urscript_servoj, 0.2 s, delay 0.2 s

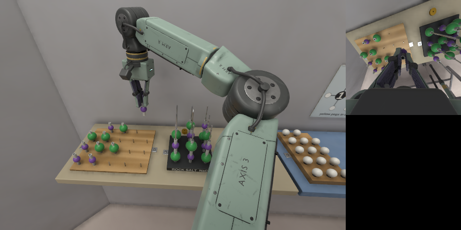R joints 28 116 -76 81 -65 106 -105, 724 161 210, 0 0 -100, -26 -97 -1, 9. Torso joints 605. Camera 243 8 501, 81 8 -58, 9 -100 0
servoj([0.4859, 2.0314, -1.3322, 1.4094, -1.1362, 1.8496, -1.8348])
rq_move(237)
set_torso([0.605])

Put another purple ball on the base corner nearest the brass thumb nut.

servoj([0.6281, 2.0786, -1.2733, 1.3329, -1.1137, 1.9436, -2.0075])
rq_move(238)
